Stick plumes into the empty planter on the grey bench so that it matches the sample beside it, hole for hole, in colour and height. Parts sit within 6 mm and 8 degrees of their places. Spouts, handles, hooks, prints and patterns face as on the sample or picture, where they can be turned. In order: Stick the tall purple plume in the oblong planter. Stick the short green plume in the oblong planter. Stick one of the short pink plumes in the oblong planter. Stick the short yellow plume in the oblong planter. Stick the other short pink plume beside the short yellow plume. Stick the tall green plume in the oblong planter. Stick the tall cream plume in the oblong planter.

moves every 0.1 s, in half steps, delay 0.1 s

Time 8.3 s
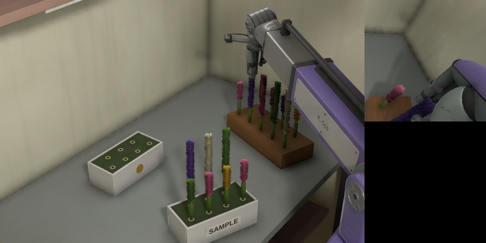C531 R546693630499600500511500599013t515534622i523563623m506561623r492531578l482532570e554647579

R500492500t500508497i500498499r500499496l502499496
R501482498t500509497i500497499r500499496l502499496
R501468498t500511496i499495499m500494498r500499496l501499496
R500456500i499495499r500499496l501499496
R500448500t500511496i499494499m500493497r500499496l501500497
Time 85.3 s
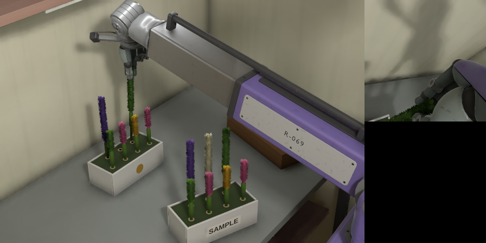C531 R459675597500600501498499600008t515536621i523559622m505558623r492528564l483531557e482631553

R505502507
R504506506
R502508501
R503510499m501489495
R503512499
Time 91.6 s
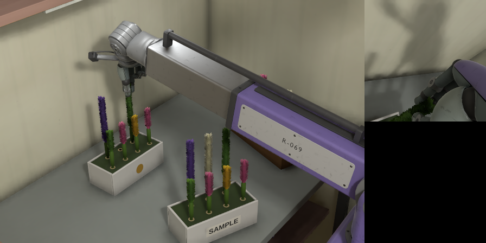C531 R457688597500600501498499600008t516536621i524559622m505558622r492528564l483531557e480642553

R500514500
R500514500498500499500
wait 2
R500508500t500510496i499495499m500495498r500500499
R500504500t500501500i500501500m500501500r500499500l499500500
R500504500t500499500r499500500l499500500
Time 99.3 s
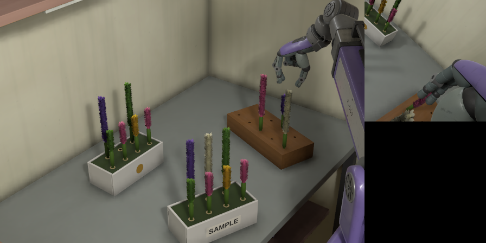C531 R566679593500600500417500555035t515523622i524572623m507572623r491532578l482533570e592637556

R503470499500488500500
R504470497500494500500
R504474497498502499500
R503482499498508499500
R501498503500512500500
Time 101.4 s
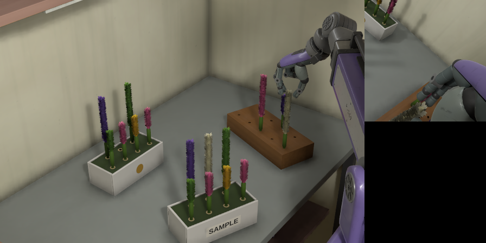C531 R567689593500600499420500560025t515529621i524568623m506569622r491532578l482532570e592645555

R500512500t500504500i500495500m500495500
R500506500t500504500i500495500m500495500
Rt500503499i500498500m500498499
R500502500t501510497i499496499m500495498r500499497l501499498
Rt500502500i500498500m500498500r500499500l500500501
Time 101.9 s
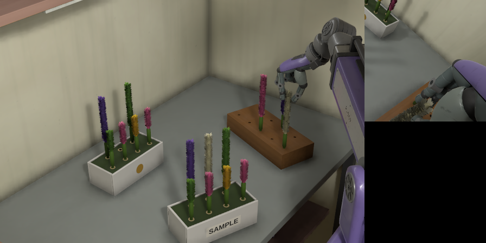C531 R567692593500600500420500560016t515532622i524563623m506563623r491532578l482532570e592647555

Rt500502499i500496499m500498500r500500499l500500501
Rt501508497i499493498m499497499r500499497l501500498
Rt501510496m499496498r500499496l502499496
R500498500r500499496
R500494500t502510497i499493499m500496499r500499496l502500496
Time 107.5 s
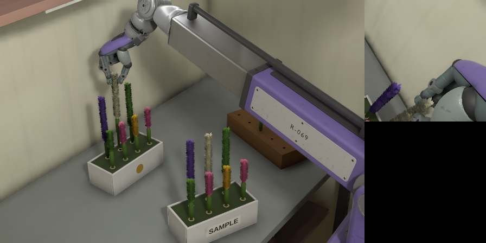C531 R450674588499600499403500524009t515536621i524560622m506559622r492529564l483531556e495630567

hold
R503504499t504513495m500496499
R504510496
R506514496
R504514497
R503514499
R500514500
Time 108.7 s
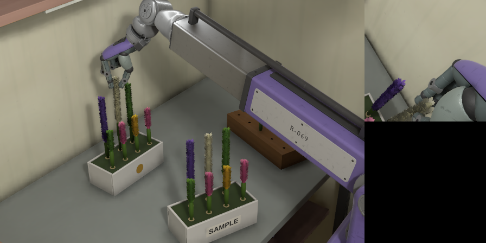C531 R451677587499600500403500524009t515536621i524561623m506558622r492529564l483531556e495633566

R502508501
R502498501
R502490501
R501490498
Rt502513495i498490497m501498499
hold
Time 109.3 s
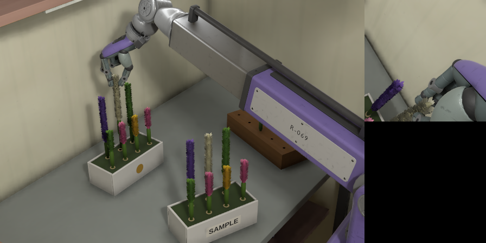C531 R451676587500600500403500524008t516536621i524561623m505558621r492529564l483531556e495632566

R502500501
Rm500496499
R500500500
R497502501
R497504501
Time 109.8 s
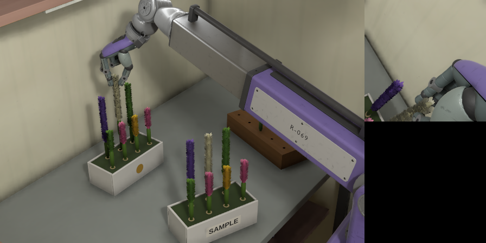C531 R451676587500600500403500524009t516536621i524561623m506559622r492529564l483531556e495631566

R497508501
R500512500
R500514500
R503510499
R503508499i498489497
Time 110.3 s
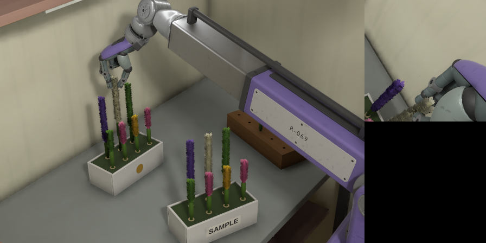C531 R450677588500600500403500524009t516536621i524561623m506558622r492529564l483531556e495633566

Rt502515494i498488497m500495498
R500508500t502517493i498487496m500494497
Rt502518492i497486496
R500506500
R502496501
R502488501
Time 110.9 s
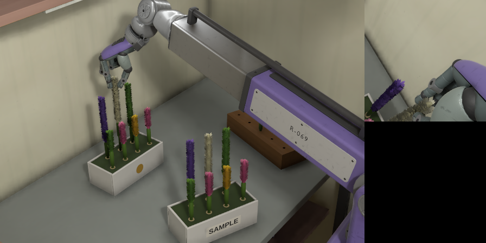C531 R450677588500600500403500524008t515536621i524561623m506558622r492529564l483531556e495633566

Rt502515494i498488497m500496498
R501496498t502513495i499490497m500497499
hold
hold
hold
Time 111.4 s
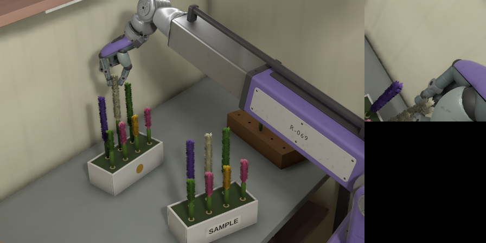C531 R450676588500600500403500524009t515536621i524560622m506559622r492529564l483531556e495631566

R503502504
R504502506
R502506505
R501510503
R500514500
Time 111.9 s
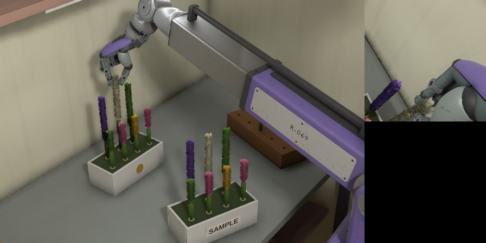C531 R451676588500600500403500524009t515536621i525560622m506559622r492529564l483531556e495632567

R503514499
hold
hold
R500502500
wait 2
R499508497
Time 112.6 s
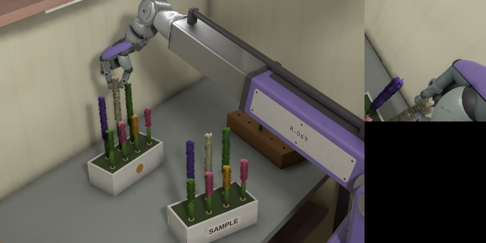C531 R451678588500600500403500524009t515536621i525560622m506558622r492529564l483531556e495634567

R497518496
R496530496
R495538497t503515494i497489497m500495498
R496542498t503517493i497488497
R498542499t503519492i497487496m500494497
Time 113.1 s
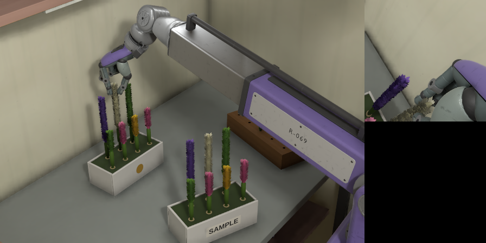C531 R449683588500600500403500524009t515536621i524560622m506558622r492529564l483531556e494637566

R500534500
R500526500
hold
hold
R501516498
R501518498
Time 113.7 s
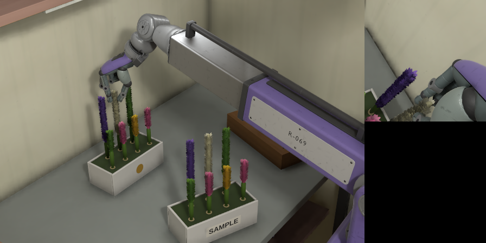C531 R449688588500600500403500524008t515536621i524561622m507558621r492529564l483531556e494642566

R500518500
hold
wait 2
R502510501t502510496i498493498m500497499r500500499
R502504501t499500500i500499500m500501500r500500501
R500502500t500499500i500501500r499500500
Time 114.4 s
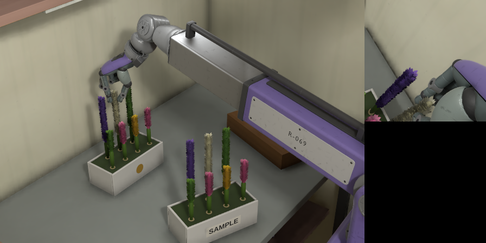C531 R449688588500600500403500524009t515536621i524561623m506558621r492529564l483531556e494642566

Rm500501500r500500499
Rt500500499i500501500m500501500r500500499
R503502499t500499500m500501500
Rt500495500i500506500m500505500r500500501l500500501
Rt500490501i500510500m500511501r499501505l500500502
Rt500490501m500511501r499501506l499500507
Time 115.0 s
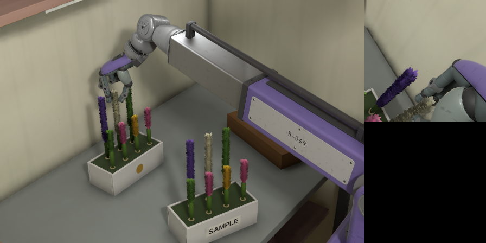C531 R449688588500600500403500524018t515531621i524566623m506563621r492529565l483531557e494642566

Ri499505499l500500510
Rr500500506l500500506
Rr500500505l500500506
R500494500r500501504
R501478498r500501503l500500504
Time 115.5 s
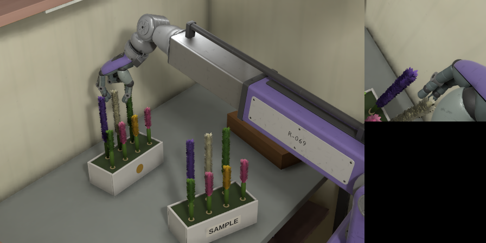C531 R449688588500600500403500524035t515523622i523573623m507572622r492530575l482531566e494642566

R501462494500496500500r500501502l500501502
R500450487500492500500r500501502l500501502
R504452479500490500500
R510468471500490500500l500501502
R523486462500492500500
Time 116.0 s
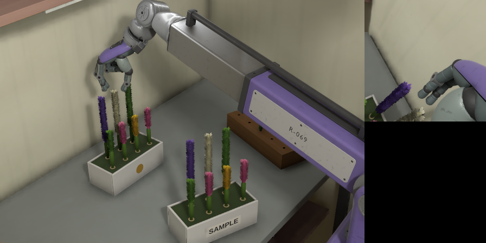C531 R450678585500600500402500519035t515523622i523573623m507572622r492531578l482532570e494634565

R539502454500494500500
R556514447
R568520445500500500500
R572514447500504500500
R568502454500508500500
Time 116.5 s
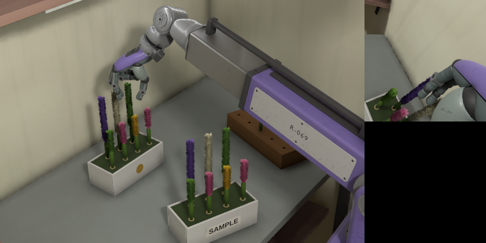C531 R462679572500600501401499516035t515523622i523573623m507572622r492531578l482532570e505635554

R561488463498510499500
R550476471498510499500
R534470481498508499500
R519472489
R509480496500502500500
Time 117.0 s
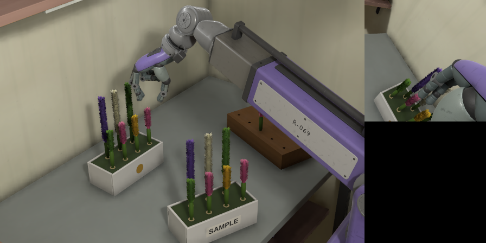C531 R475674564499600500403499524035t515523622i523573623m507572622r492531578l482532570e518632543

R503492499
hold
hold
hold
hold
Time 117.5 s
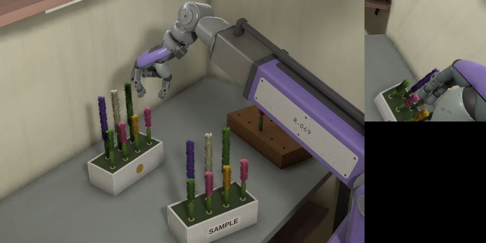C531 R475672564499600500403499525035t515523622i523573623m507572622r492531578l482532570e519630543

hold
hold
hold
hold
hold
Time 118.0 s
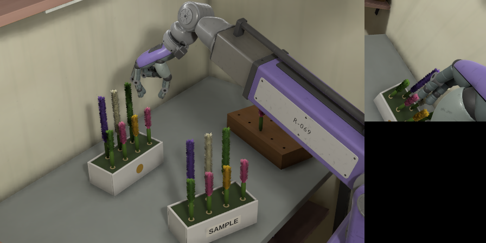C531 R475672564499600500403499525035t515523622i523573623m507572622r492531578l482532570e519630543

done
